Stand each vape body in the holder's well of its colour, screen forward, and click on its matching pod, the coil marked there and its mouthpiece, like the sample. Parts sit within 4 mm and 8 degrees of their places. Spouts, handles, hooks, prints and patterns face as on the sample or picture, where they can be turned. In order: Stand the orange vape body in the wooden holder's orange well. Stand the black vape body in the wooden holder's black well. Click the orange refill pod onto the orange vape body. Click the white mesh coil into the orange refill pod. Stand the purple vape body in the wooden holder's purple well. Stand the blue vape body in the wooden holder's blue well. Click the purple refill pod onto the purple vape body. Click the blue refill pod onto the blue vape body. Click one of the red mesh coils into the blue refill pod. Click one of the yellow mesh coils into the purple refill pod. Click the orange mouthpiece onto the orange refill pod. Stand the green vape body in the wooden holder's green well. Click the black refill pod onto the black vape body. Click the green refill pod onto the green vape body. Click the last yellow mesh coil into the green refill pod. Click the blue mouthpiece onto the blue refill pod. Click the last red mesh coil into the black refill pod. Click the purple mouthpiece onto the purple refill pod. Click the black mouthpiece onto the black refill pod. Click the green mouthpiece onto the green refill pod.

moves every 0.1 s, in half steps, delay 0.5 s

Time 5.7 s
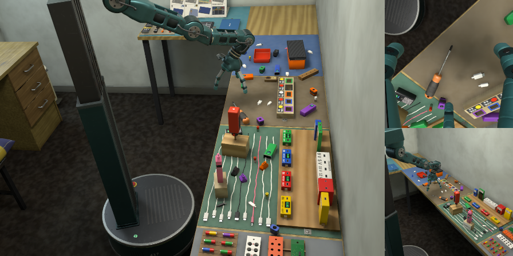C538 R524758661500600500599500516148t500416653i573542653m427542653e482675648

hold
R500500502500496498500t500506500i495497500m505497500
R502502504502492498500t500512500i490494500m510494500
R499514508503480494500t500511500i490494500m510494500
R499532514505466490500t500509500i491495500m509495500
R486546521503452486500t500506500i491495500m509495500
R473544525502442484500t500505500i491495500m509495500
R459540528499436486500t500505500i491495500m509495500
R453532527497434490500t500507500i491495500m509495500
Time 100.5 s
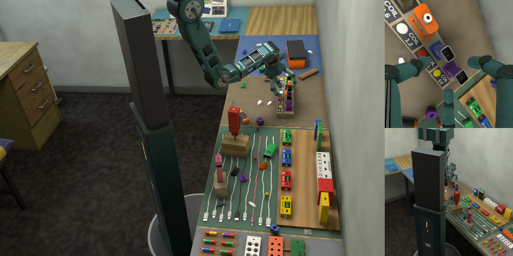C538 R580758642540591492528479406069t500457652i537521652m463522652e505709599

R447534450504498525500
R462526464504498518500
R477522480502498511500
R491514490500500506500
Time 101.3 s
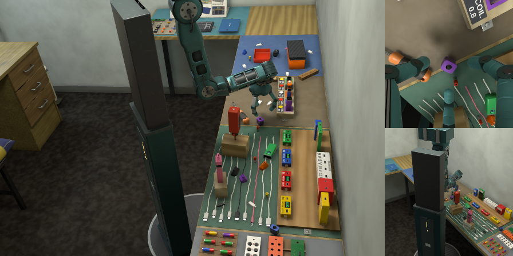C538 R552768619503600500537499407070t500457652i537521652m463522652e492712588

R503530499498504499500t500511500i491495500m510495500
R502540501t500512500i490494500m510494500
R500538500t500512500i490494500m510494500
R500534500t500512500i490494500m510494500
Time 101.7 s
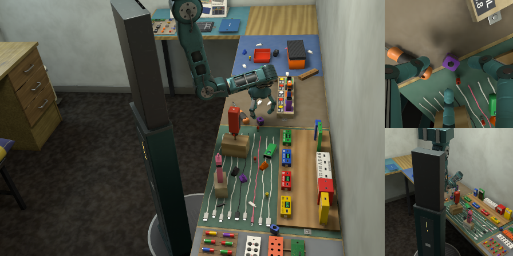C538 R550770618500600500537500407070t500457652i537521652m463522652e492712588

R500528500t500512500i490494500m510494500
R500518500t500505500i491495500m509495500
R500508500t500504500i496498500m505497500
Rt500503498i497498498m504498498
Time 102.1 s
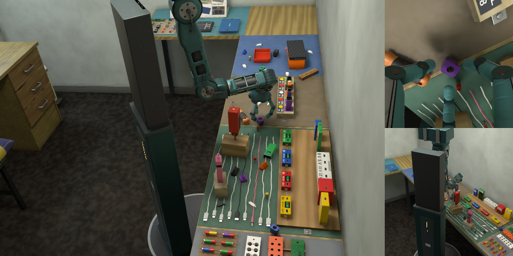C538 R551776618500600499535499406048t500469653i529516652m471516652e492712588

Rt500509496i489494494m511494494
Rt500514493i483490490m518490490
Ri482489490m519489489
hold
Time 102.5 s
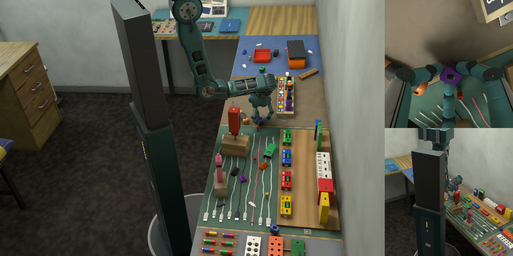C538 R551780618500600499535499406027t500480653i519511653m481511653e493712589

R498492499
R500480500500502500500m518490490
R511462504500506500500
R524448510500510500500
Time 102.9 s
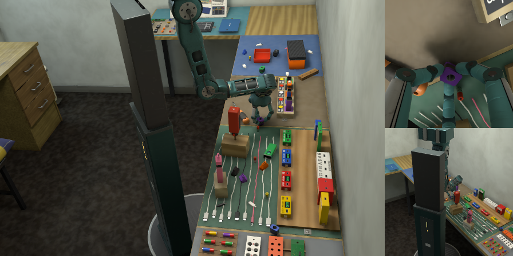C538 R551781618500600499535499406024t500483651i519511651m482511652e493712589

R544438519500520500500
R562434528502528501500
R575432534502534501500
R577432535500536500500
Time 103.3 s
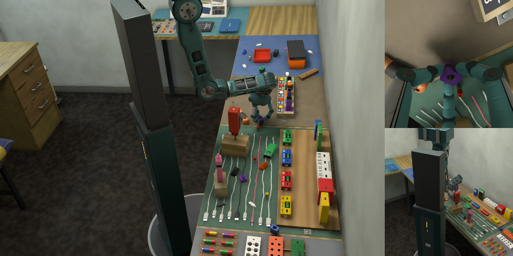C538 R551778618500600499534499406023t500483651i518511651m482511652e492712588

R579436535500536500500
R581442534500536500500
R576456530500532500500i482491491m519491490
R566472525500526500500i482491491m519491490
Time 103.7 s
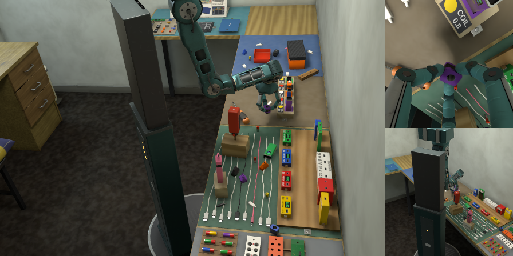C538 R561765622500600500519500402023t500483651i518511651m482511652e498711590

R547490516501518498500i482491491m519491490
R528500510501510498500i482491491m519491490
R511504504i481491491m519491490
Ri481491491m519491490
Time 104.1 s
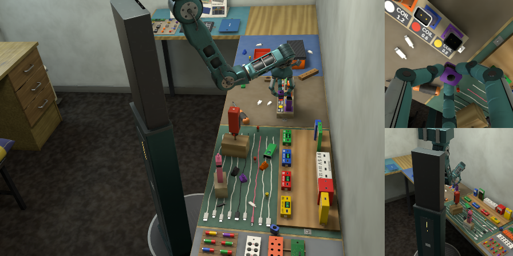C538 R578752629499600500493500400023t500483651i518511651m482511652e512707594

Ri481491491m519491490
Ri481491490m519491490
R500502500i481491490m519491490
R498510499498502499500i481491490m519491490
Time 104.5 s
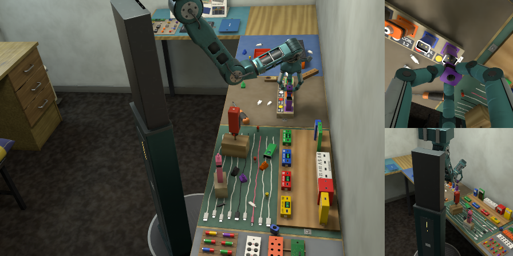C538 R586750632499600500481500402023t500483651i519511651m482511652e520703597

R498520499496502499500i481491490m519492490
R497526501496500499500i481491490m519492490
R499528502i481491490m519492490
R500526500i481492490m519492490
R500524500i481492490m519492490
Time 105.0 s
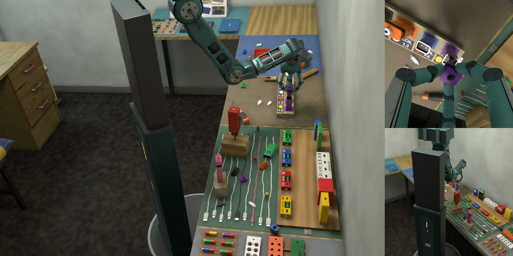C538 R586751633500600500481500402023t500483651i518511652m482511652e521703597

R498522499i481492490m519492490
R498522499i481492490m520492490
R500514500i481492490m520492490
Ri481492491m519492491
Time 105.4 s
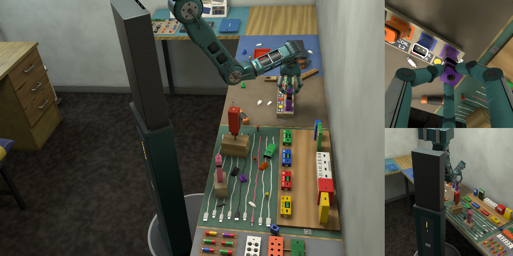C538 R586756633500600498481498402023t500483651i518511652m482511652e520703598

Ri481492491m519492491
R500510500499500502500i481492491m520493491
Ri481492491m520493491
Ri481492491m519493491
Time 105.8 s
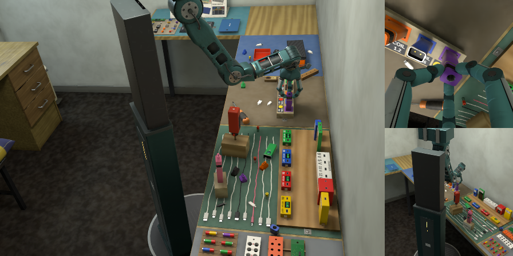C538 R586760633501600498481498402023t500483651i518511651m482511652e519703597

Rt500509496i485494494m515495494
R500506500t500503499i495498498m505498498
R500502500500502500500t500499500i501500500m499500500
R500502500t500499500
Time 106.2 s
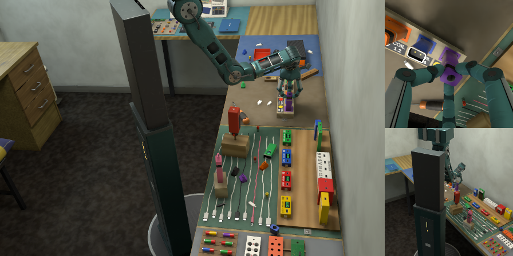C538 R586760633501600498481498402023t500483651i518511651m482511652e520703598

Rt500498500i501501500m499501500
Rt500498500i502501500m499501500
Rt500492500i505503500m495503500
Rt500492500i506504500m494503500
Rt500493501i504502501m496502501
